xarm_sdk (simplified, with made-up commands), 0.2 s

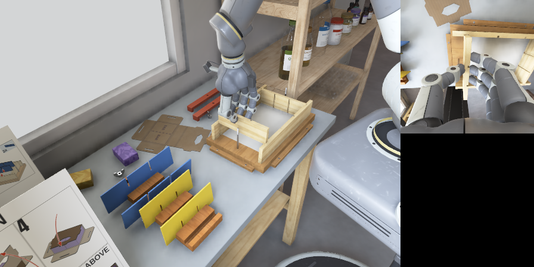R 475 93 141, 3 -11 -99, 26 -96 11, 6, tips 0 -16 175, 30 13 178, 0 13 178, -30 13 178. Camera -114 569 675, 67 -39 -62, -55 -84 -6
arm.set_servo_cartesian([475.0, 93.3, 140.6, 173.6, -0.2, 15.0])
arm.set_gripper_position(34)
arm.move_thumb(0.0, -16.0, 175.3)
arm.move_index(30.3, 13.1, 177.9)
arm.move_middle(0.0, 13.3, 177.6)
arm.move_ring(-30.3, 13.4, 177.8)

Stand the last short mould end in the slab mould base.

arm.set_servo_cartesian([475.1, 92.9, 133.1, 173.6, -0.2, 15.0])
arm.set_gripper_position(0)
arm.move_thumb(0.0, 1.5, 167.2)
arm.move_index(30.3, 3.8, 174.5)
arm.move_middle(0.0, 3.6, 173.6)
arm.move_ring(-30.3, 3.9, 174.3)
